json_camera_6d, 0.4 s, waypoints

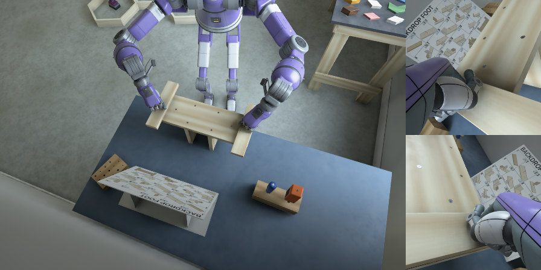R -200 -124 1187, 7 41 91, 48 78 -39, 0, tips 36 83 85, 20 44 63, 6 39 63, -10 38 59. L 200 -37 1116, 8 42 91, 83 -53 17, 0, tips 38 -81 85, 20 -43 64, 5 -40 63, -10 -38 59. Base. Camera 1194, -8 -41 -91
{"right": {"position": [-0.200, -0.124, 1.187], "rotation": [0.873, -0.467, 0.139, 0.481, 0.783, -0.393], "gripper": 0.000, "thumb": [0.036, 0.083, 0.085], "index": [0.020, 0.044, 0.063], "middle": [0.006, 0.039, 0.063], "ring": [-0.010, 0.038, 0.059]}, "left": {"position": [0.200, -0.037, 1.116], "rotation": [-0.554, -0.737, 0.386, 0.829, -0.532, 0.174], "gripper": 0.000, "thumb": [0.038, -0.081, 0.085], "index": [0.020, -0.043, 0.064], "middle": [0.005, -0.040, 0.063], "ring": [-0.010, -0.038, 0.059]}, "base": [0.000, 0.000, 0.000]}

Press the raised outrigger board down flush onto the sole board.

{"right": {"position": [-0.179, -0.174, 1.203], "rotation": [0.874, -0.467, 0.138, 0.481, 0.786, -0.389], "gripper": 0.000, "thumb": [0.039, 0.083, 0.085], "index": [0.020, 0.042, 0.064], "middle": [0.006, 0.040, 0.063], "ring": [-0.010, 0.038, 0.059]}, "left": {"position": [0.199, -0.038, 1.115], "rotation": [-0.554, -0.738, 0.385, 0.828, -0.533, 0.171], "gripper": 0.000, "thumb": [0.038, -0.083, 0.084], "index": [0.021, -0.042, 0.064], "middle": [0.005, -0.040, 0.064], "ring": [-0.010, -0.038, 0.059]}, "base": [0.000, 0.000, 0.000]}
